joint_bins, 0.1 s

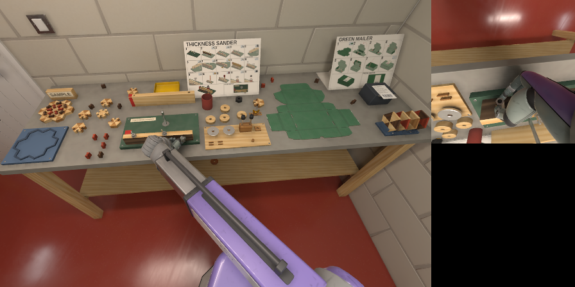R joints -61 80 155 -38 -61 -81, 519 536 43, 94 -21 -26, -16 38 -91, 2, tips 15 32 122, 16 62 122, 6 36 86, -8 31 77, -18 32 69. Torso joints 649. Base. Camera 25 198 780, 57 20 -80, 33 -94 0

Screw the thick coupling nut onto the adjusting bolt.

137 129 114 159 149 123 1 128 128 128 128 128 128 128 128 127 128 128 128 128 128 128 128 128 128 128
